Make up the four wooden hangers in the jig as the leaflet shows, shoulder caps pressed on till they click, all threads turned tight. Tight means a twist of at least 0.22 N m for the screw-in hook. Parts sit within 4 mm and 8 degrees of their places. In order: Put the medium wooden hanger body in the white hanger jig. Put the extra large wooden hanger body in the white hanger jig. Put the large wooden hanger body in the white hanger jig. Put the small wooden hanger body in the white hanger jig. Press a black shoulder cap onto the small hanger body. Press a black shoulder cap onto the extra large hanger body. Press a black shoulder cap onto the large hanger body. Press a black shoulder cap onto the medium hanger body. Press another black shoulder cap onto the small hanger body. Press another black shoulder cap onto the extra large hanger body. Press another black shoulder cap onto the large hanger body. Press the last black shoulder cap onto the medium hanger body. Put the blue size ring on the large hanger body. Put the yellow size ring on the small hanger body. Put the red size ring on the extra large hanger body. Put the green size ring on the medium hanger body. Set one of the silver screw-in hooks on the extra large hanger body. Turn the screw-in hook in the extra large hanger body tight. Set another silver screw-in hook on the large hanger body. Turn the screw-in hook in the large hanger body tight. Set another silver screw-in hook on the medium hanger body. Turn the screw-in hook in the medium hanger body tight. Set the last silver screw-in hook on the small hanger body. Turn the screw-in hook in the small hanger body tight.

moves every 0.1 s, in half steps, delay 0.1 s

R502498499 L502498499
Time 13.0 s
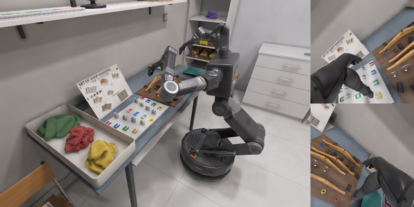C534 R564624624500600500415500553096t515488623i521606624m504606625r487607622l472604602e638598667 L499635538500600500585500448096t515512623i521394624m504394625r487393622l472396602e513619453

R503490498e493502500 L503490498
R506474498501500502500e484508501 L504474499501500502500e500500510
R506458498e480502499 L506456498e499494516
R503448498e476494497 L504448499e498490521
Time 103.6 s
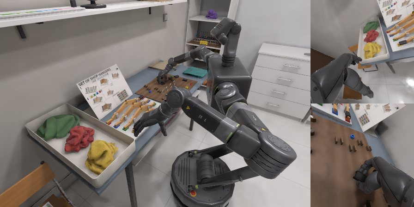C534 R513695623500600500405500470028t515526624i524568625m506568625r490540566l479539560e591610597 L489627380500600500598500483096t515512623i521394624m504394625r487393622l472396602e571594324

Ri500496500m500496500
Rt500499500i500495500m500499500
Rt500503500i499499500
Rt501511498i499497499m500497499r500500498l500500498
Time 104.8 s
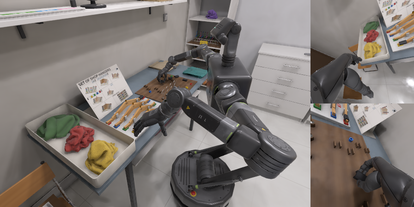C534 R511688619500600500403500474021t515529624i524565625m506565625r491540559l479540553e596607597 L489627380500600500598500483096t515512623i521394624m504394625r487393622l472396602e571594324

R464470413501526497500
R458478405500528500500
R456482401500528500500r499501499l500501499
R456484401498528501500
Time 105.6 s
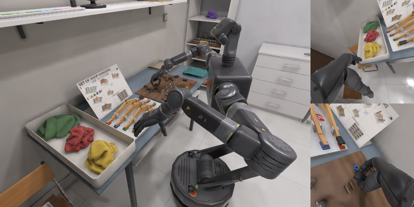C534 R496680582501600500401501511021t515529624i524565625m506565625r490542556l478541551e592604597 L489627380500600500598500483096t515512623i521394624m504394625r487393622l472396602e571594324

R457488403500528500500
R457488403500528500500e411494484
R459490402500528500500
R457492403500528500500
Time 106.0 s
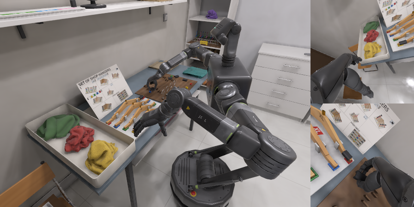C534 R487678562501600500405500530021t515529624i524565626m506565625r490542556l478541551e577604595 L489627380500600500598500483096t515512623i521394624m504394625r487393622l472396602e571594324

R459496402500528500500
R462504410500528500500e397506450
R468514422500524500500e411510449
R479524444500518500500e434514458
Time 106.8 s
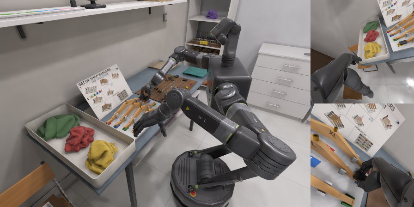C534 R476684537501600500416500555021t515529624i524565626m506565625r490542556l478541551e545608580 L489627380500600500598500483096t515512623i521394624m504394625r487393622l472396602e571594324

hold
Rt503516495r500501499
R501498502
R502502503
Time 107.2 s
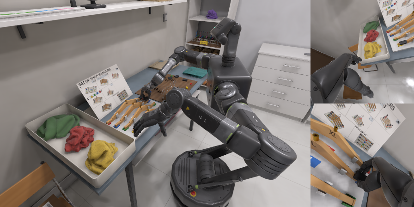C534 R476684536500600500417500555021t516529624i524565626m506565625r490543556l478541551e546608580 L489627380500600500598500483096t515512623i521394624m504394625r487393622l472396602e571594324

R503508505502498499500
R502510503
R501510502
R501508502
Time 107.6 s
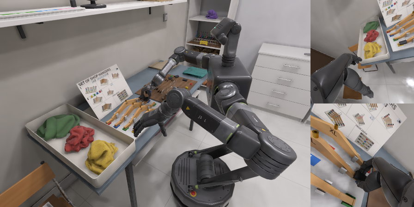C534 R476686537501600501416500554021t516529624i524565626m506565625r490543556l478541551e546609580 L489627380500600500598500483096t515512623i521394624m504394625r487393622l472396602e571594324

R501510502
R501510502
R501510502
R501508502
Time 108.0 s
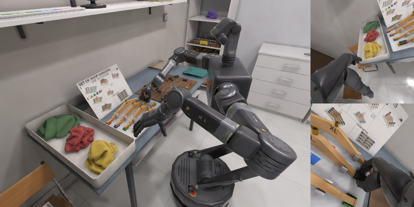C534 R477688537501600501416500554021t516529624i524565626m506565625r490543556l478541551e545610580 L489627380500600500598500483096t515512623i521394624m504394625r487393622l472396602e571594324

R500508500
R500506500
R502504499t501517495i498491497
hold
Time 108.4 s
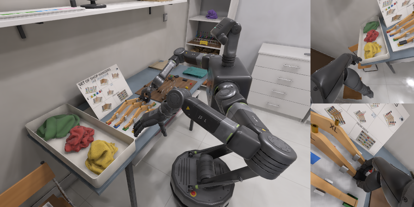C534 R476689537500600501416500555021t516529624i524565625m506565625r490543556l478541551e545611579 L489627380500600500598500483096t515512623i521394624m504394625r487393622l472396602e571594324

hold
R503506501t502523492i498488496m499489495
R503510501t502527490i498486496m499487495
R503514501
R503518501t503527490
R503524501
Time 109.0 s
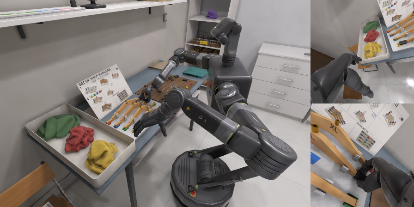C534 R476689537500600501416500555020t515529624i523564625m506564624r490543556l478541551e545611579 L489627380500600500598500483096t515512623i521394624m504394625r487393622l472396602e571594324

R501528502
R501532502
R503534501
R504536502
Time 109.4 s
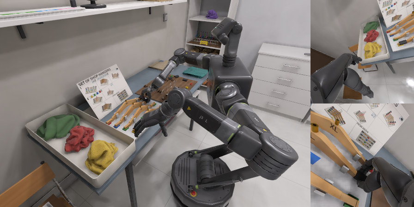C534 R476690537499600501416499555020t514528624i523563625m506563624r490543556l478541551e545612579 L490627380500600500598500483096t515512623i521394624m504394625r487393622l472396602e570594324

R497502502500500500500
hold
hold
hold
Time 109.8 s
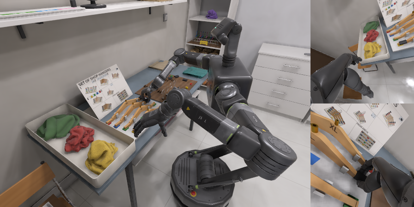C534 R476690537499600501416499555020t514528624i523563625m505563624r490543556l478541551e545612579 L489627380500600500598500483096t515512623i521394624m504394625r487393622l472396602e570594324

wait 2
R498504501t502517496i499493498m500494498
R498502501t500502500i500499500m500499500
R498500501t500499500i500501500m500501500
Rt500499500i500502500m500502500
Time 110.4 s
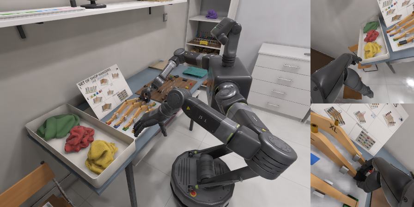C534 R476690537499600501416498555022t514527625i523563625m506563624r490543556l478541551e545612579 L489627380500600500598500483096t515512623i521394624m504394625r487393622l472396602e571594324

R500500500t500499500i500502500m500502500
Rt500499500i500503500m500503500
Rt501495499i500507500m500506500r500499502l500499502
Rm500506500r500498506l500499503
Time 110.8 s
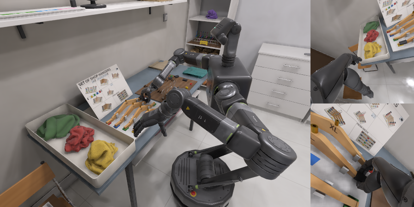C534 R476690537499600501416499555028t514524625i523567625m506566624r490543556l478541551e545612579 L489627380500600500598500483096t515512623i521394624m504394625r487393622l472396602e571594324

Rt501497500m501504501r500499504
Rt500500501m501502501r500497504l501499505
Rt500501500r500498504
R501500502t500501500l500499504
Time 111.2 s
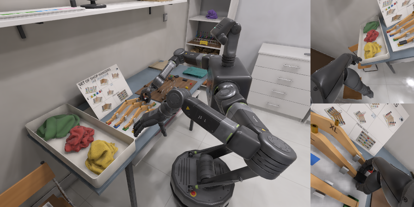C534 R476690537499600501416499555037t515520625i523572625m506572625r490540561l479540556e545612579 L489627380500600500598500483096t515512623i521394624m504394625r487393622l472396602e571594324

Rl500500502
Rr500500502
hold
Rr500501501l500500501
Rr500501501
R501488502
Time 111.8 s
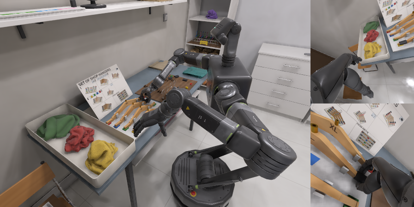C534 R476690537499600501416499555036t515521624i523572625m507572625r490540565l478539559e545612579 L489627380500600500598500483096t515512623i521394624m504394625r487393622l472396602e571594324

R501468502
R511456519500502500500
R529460548499506498500e546474534
R545472576499510498500e568476545
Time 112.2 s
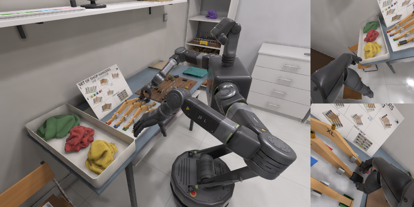C534 R477684540499600501417499556036t515521624i523572625m507572625r490540566l478539560e547610581 L489627380500600500598500483096t515512623i521394624m504394625r487393622l472396602e571594324

R554484589500510500500e581484546
R556494592500510500500e586490543
R556498592500510500500
R556500592499510498500
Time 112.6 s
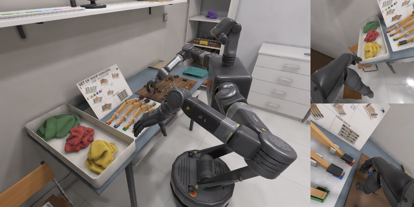C534 R488681558499600501421499562036t515521624i523572625m507572625r490540566l478539560e563606590 L489627380500600500598500483096t515512623i521394624m504394625r487393622l472396602e571594324

R558500594500512500500
R556502592500510500500
R555502593500510500500
R555500593500510500500
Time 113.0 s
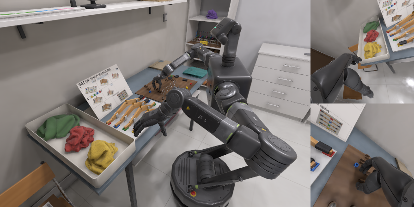C534 R500681577499600500426499567036t515521624i523572625m507572625r490540566l478539560e582606596 L489627380500600500598500483096t515512623i521394624m504394625r487393622l472396602e571594324

R556502592502512499500
R556502592501512497500
R554502592499510498500
R554500592500510500500
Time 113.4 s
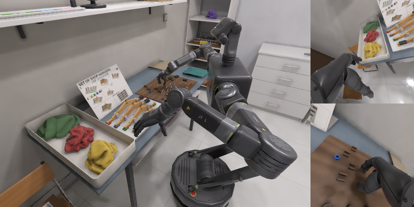C534 R513682599500600500432500573036t515521624i523572625m507572625r490540566l478539560e603606596 L489627380500600500598500483096t515512623i521394624m504394625r487393622l472396602e571594324

R556500592500512500500
R556502592500512500500
R555502593500510500500e548500491
R554500592500510500500e540504492
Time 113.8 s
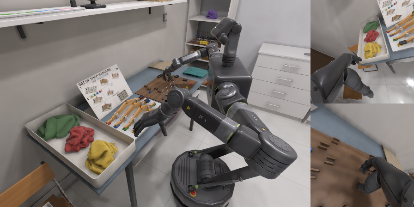C534 R524682616500600500438500578036t515521624i523572625m507572625r490540566l478539560e612605595 L490627380500600500598500483096t515512623i521394624m504394625r487393622l472396602e571594324

R555500593500510500500e536502492
R554500592500510500500e527500493
R556502592502512499500e518500495
R555502591502512499500e513504498
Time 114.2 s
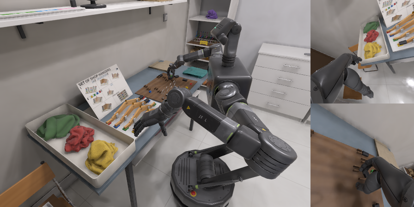C534 R535683636500600499443501582036t515521624i523572625m507572625r490540566l478539560e619605593 L490627380500600500598500483096t515512623i521394624m504394625r487393622l472396602e571594324

R553500590500510500500e505500497
R549500585500510500500e498498501
R545500576502510499500
R534500559502508499500
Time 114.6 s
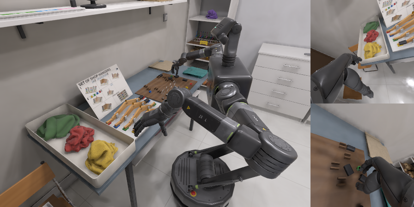C534 R547683654500600499450501587036t515521624i523572625m507572625r490540566l478539560e620605593 L490627380500600500598500483096t515512623i521394624m504394625r487393622l472396602e571594324

R525500543
R515498526
R505498511500502500500
R499498503
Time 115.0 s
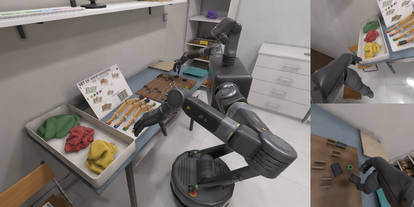C534 R552683662500600499452501588036t515521624i523572625m507572625r490540566l478539560e619605593 L490627380500600500598500483096t515512623i521394624m504394625r487393622l472396602e571594324

hold
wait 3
R495498496
hold
hold
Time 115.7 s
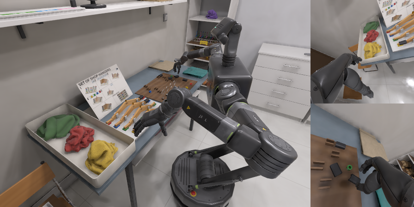C534 R552683662500600499453501588036t515521624i523572625m507572625r490540566l478539560e618605594 L490627380500600500598500483096t515512623i521394624m504394625r487393622l472396602e571594324

hold
R499518498
R499538498
R499548498502502499500
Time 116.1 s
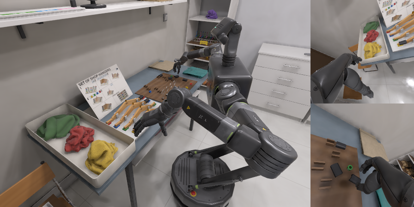C534 R552686662500600499453501588036t515521624i523572625m507572625r490540566l478539560e616605594 L490627380500600500598500483096t515512623i521394624m504394625r487393622l472396602e571594324

R500546500t500503500i500497500m500497500
R499534498t500505500i500495500m500495500
R500518500t500505500m500495500
Rt500504500i500495500m500495500
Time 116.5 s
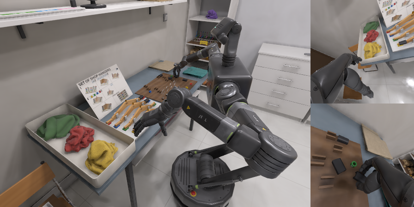C534 R552694662501600500454500589031t515524624i523569625m507569625r490540566l478539560e613606595 L490627380500600500598500483096t515512623i521394624m504394625r487393622l472396602e571594324

Rt500504500i500495500m500495500
Rt500504500i500495500m500494500
Rt500503499i500499499m500498499
Rt501510498i500497499m500497498r500500498l501500498
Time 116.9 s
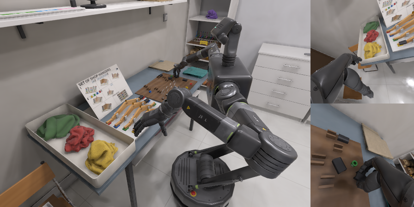C534 R552695662501600500454500589023t515526625i523564626m507564626r490540566l478539560e612606595 L490627380500600500598500483096t515512623i521394624m504394625r487393622l472396602e571594324

Rt501517495i499494498m499494497r500500497
Rt501518495i499492498m499492497l501500497
Rt501517495i499491498m499491497r500500497
Ri499490497r500500497l500500498
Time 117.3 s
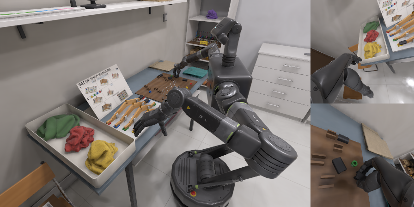C534 R552695662501600500454500589021t515529624i523565625m506565625r490540564l479539558e612606595 L490627380500600500598500483096t515512623i521394624m504394625r487393622l472396602e571594324

R497486499r500500497l500500498
R497466499i499491497r500500497l500500498
R495444489500496500500
R487426475500494500500r500501497l500501498
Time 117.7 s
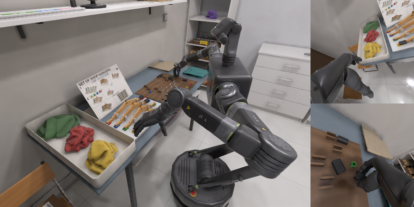C534 R552692662501600500454500589021t515528624i524564625m506564625r491540560l479540555e614605595 L490627380500600500598500483096t515512623i521394624m504394625r487393622l472396602e571594324

R477424453500492500500e550502485
R467436431500492500500e543502485
R458452415500490500500r499501499l500501498e529502490
R454468405500490500500e522500492
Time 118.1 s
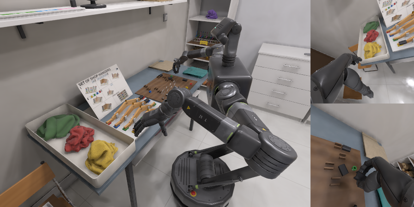C534 R548678653500600500449500586021t515528624i524564625m506564625r491541558l479541553e623605592 L490627380500600500598500483096t515512623i521394624m504394625r487393622l472396602e571594324

R452480402498490501500e509502496
R452488402497490499500r500501499
R455492403499492498500
R453492401500492500500
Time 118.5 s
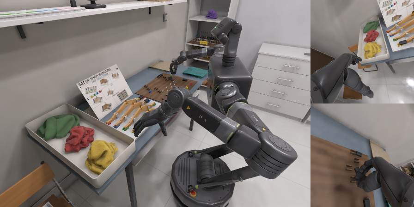C534 R539673633500600500443500582021t515528624i524564625m506564625r490542557l478541551e626605591 L490627380500600500598500483096t515512623i521394624m504394625r487393622l472396602e571594324

R452492399498490501500
R452492402497490499500
R453492404499490498500
R453494404499490498500
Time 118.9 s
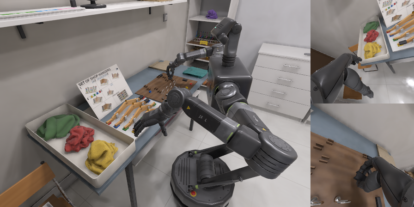C534 R528671610500600500437500578021t515528624i524564625m506564625r490542556l478541551e620604593 L490627380500600500598500483096t515512623i521394624m504394625r487393622l472396602e571594324

R452494402500490500500
R453492401500492500500
R453492401500492500500
R453492401499490498500
